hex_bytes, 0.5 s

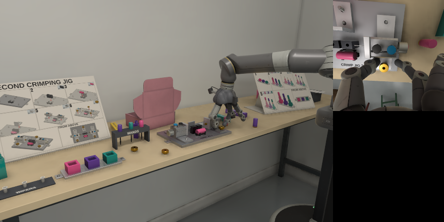R 259 387 1181, -7 99 10, 81 0 59, 38, tips 0 -35 176, 30 124 158, 0 27 178, -30 125 157. Base. Camera 1283, 0 27 96, 100 0 0

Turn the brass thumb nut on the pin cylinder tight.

5F27F57BD800800800C9F80080F8068008008008007F38048008008007FD8007FA
